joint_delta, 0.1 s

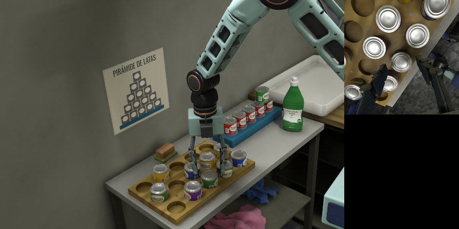R joints -27 34 -23 114 22 36 43, 469 66 86, 0 0 -100, -80 -60 0, 66. Torso joints 329. Camera -126 871 795, 59 -66 -47, -78 -62 -9

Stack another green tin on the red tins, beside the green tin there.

R513521516504514473487500
